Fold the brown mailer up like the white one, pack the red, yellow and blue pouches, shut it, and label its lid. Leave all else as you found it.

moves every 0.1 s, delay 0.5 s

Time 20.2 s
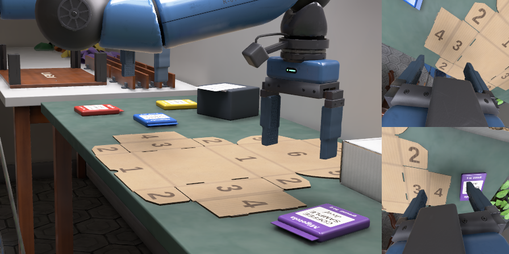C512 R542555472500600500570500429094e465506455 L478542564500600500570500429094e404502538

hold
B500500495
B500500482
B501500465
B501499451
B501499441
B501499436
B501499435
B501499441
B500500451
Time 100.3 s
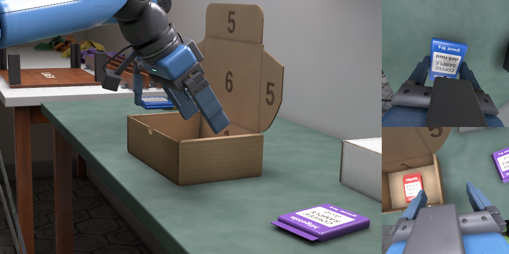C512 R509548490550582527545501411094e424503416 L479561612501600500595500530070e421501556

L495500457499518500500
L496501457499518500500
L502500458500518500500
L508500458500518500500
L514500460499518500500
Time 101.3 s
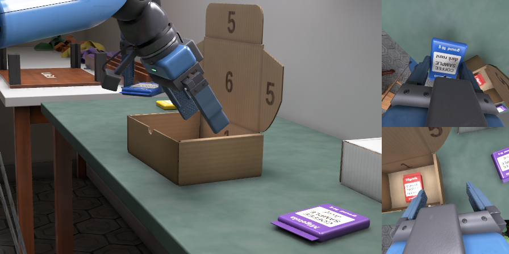C512 R509548490550582527545501411094e424503416 L478549568500600501593500462068e406506538

L520500462499518499500
L520501462499518499500
L519504463500518500500
L518509466500516500500
L512523476499510500500
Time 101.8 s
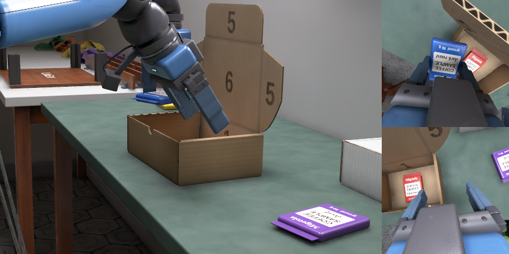C512 R509548490550582527545501411094e424503416 L490549547499600501574501433068e412506536

L506534488
L502535497
L500529500
L499520501
L499512500500500500522
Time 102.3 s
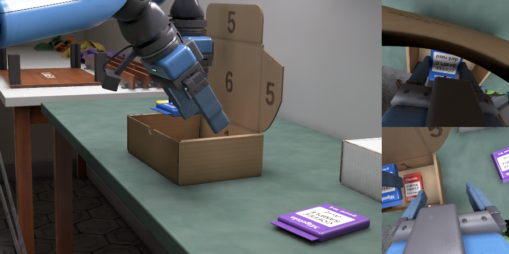C512 R509548490550582527545501411094e424503416 L501552527500600500548501412068e422504533

hold
hold
L500500501
hold
L500500500
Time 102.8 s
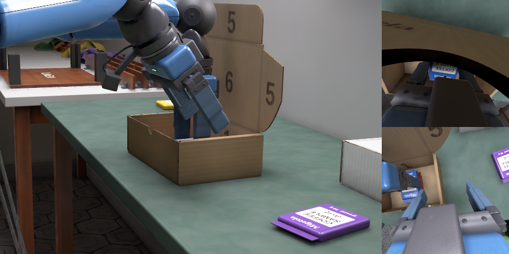C512 R509548490550582527545501411094e424503416 L503568524500600499545500411068e423503532

hold
hold
L500498500
L500490500
L500479500
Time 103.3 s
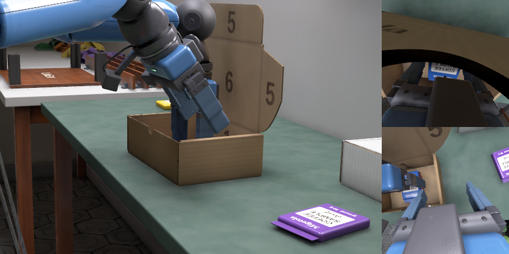C512 R509548490550582527545501411094e424503416 L503569524499600499545500411090e424503532

L499467501
L497460504500500500504
L491464516500499500500
L485474530
L479487539500499500500
L477496543
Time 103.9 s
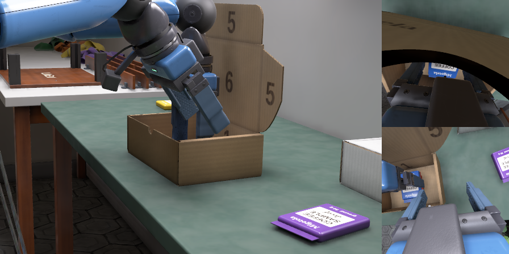C512 R509548490550582527545501411094e424503416 L503565524500600499545500411090e423503532

L476500545501499501500
L477500545501498501500
L477500544
L477500544
L478500545501499500500
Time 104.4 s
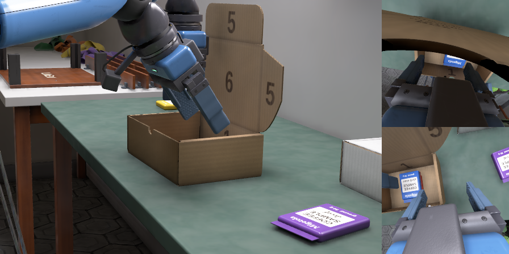C512 R509548490550582527545502411094e424503416 L496549535500600499546499411094e417505535

L480500546
L486499547500499500500
L492499548500498500500
L497499546
L500499541501499501500
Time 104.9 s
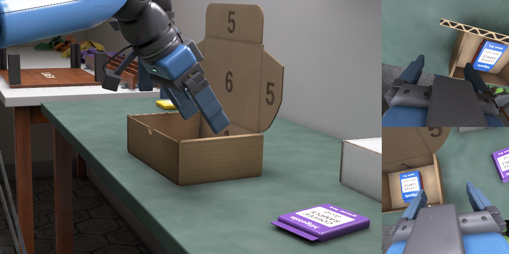C512 R509548490550582527545501411094e424503416 L483548559500600499548499412094e408506537

L501499532501499501500
L500500522501499500500
L500500511
hold
hold
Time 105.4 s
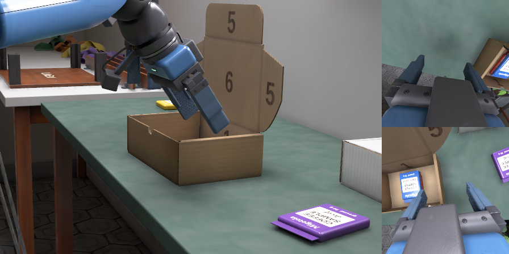C512 R509548490550582527545501411094e424503416 L475548585501600499550499413094e410506542

hold
B501503498
B503513492
L500500501 B505526485
B508538478
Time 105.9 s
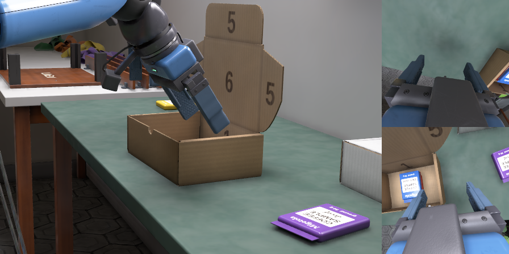C512 R509548490550582527545501411094e424503416 L475548595500600500551500414094e414505547

B510548472
B512554469
B512555468
B512553468
B510547471
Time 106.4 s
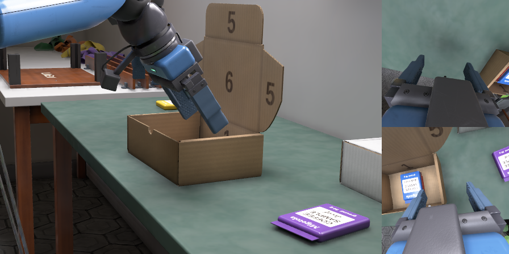C512 R508548491551582526543502410094e421503421 L477547597500600501549501413094e414505552

B508538476
B506527483
B503514491
hold
hold
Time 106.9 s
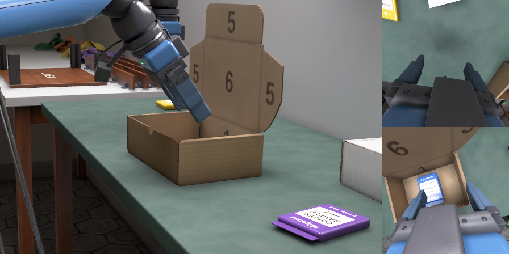C512 R503548510554582519532501405094e409503448 L485548618500600500539500408094e418505579

L500498506 B500500500
L501500519500499500500
L502502534
L502504543500499500500
L503503545
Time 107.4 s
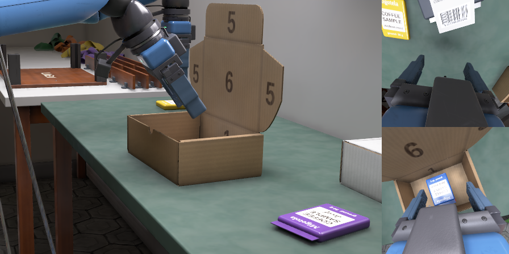C512 R502548517554582516527501404094e405503461 L490548627500600499533499406094e420505591

L503503544500499500500
L502506543
L502511543501499500500
L502514538
L502515531501499500500
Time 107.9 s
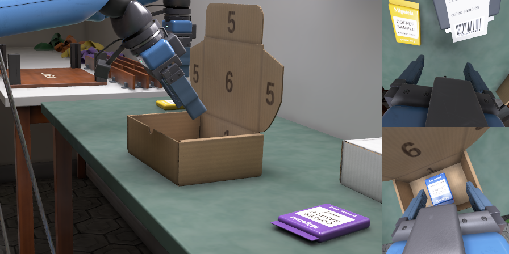C512 R502548516554582517527501404094e405503461 L491549639500600499535500406094e425503596

L502512522
L501507514501499500500
L500503506
hold
hold
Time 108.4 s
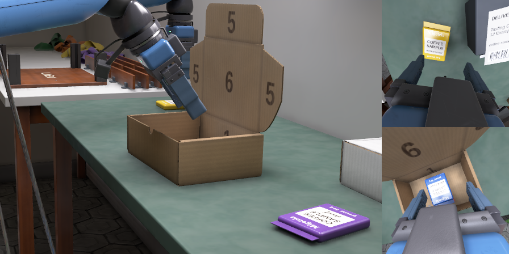C512 R502548516554582517527502404094e405503461 L491553662500600499536500407094e433497609

hold
L501511501
L501523502
L500530502
L500530502
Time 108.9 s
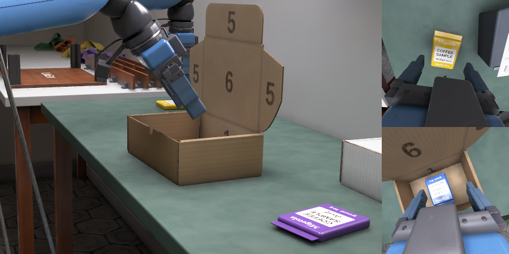C512 R502548516554582517527501404094e405503461 L492557669500600500537500407094e435495613

L500524500
L500516500
L500507500500500499500
L500501500
hold
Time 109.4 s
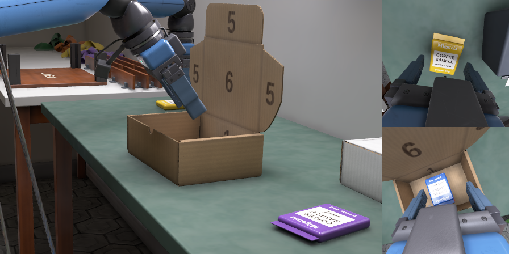C512 R502548516554582517527501404094e405503461 L492566670499600500537500407094e436494615

L500499500500500500497
L500500500500500500496
hold
L500499500500500500497
L500499500
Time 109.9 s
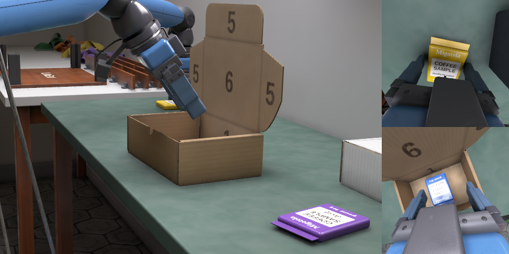C512 R502548516554582517527501404094e405503461 L492574670500600500537500407094e437493616

L500500499500500500497
hold
L500500500500500500497
hold
L500499500500500500497
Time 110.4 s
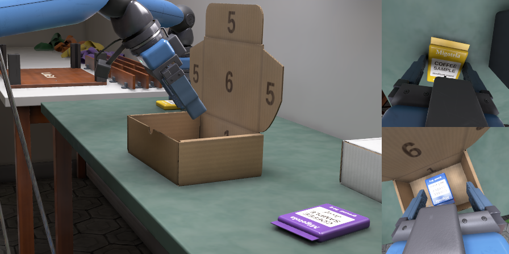C512 R502548516554582517527501404094e405503461 L492574670500600500537500407087e437493616

hold
L499500500500500500497
hold
hold
L500500500500500500497
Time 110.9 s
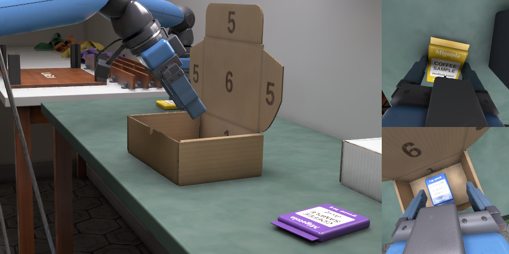C512 R502548516554582517527501404094e405503461 L492574670500600500537500407078e437493616

hold
hold
L500500500500500500497
hold
hold
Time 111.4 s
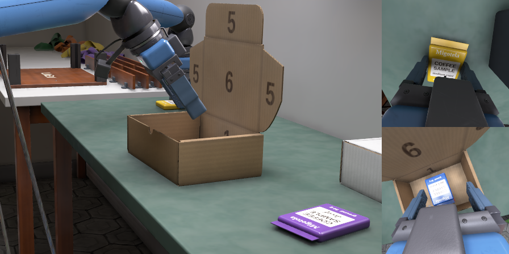C512 R502548516554582517527501404094e405503461 L492574670500600500537500407075e437493616

L500491500500500500497
L501481500
L501471497
L501464492
L503462485500499500497
L506464478500499500496
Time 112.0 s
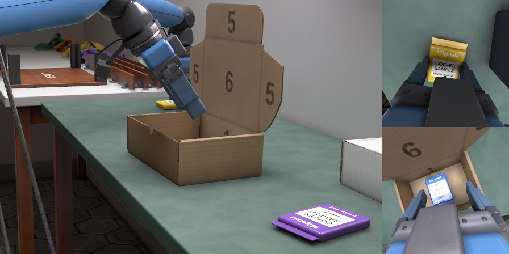C512 R502548516554582517527501404094e405503461 L492574670500600500537500407071e437493616

L507472469500500501508
L509480463499500501508
L509489463499499500500
L508495466
L506498473500499500500
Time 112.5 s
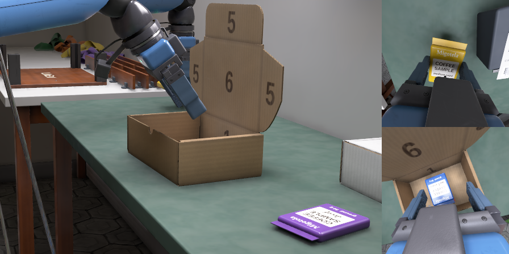C512 R502548516554582517527501404094e405503461 L493558667500600500538500407069e435496612

L504499481
L502499491
hold
hold
hold
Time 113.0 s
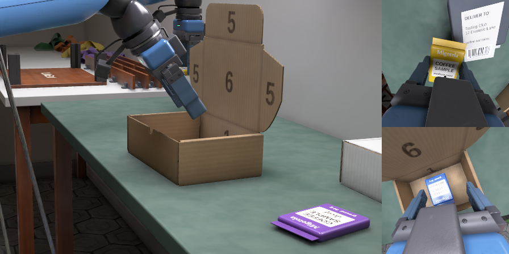C512 R502548516554582517527501404094e405503461 L498548649500600500539500408068e433499603

L500500500
B499498500
B494492500
B488484500
B482476500
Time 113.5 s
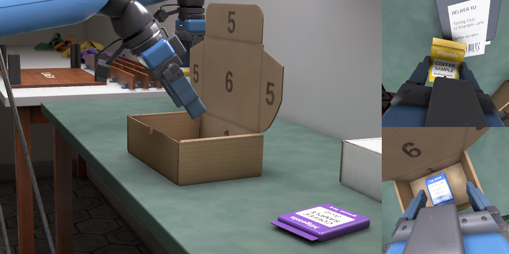C512 R502548516554582517527501404094e405503461 L499548644500600500539500408068e432500601

B478469500
B474464500
B473462500
B473462501
B474464501
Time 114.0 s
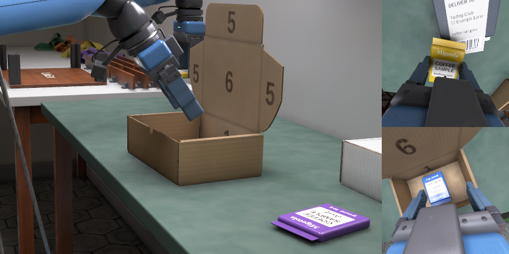C512 R501548512554582516527501404094e403503457 L497549639500600500539500408068e431500597

B477468500
B481474500
B487481500
B492489500
hold
